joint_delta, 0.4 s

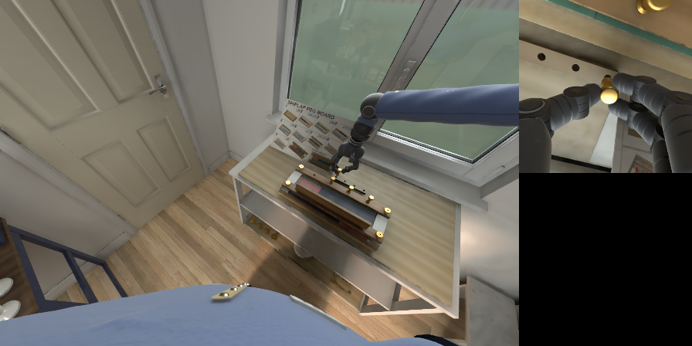R joints 100 36 -121 93 -64 6 65, 815 -263 830, 0 0 -100, 16 99 0, 9, tips 0 -16 176, 15 17 178, -15 14 177. Torso joints 703. Base. Camera 133 11 1514, 63 15 -76, 23 -97 -1

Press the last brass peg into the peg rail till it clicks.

R525481528544467508559491t500520491i500481492m500486494 T499 B500500500
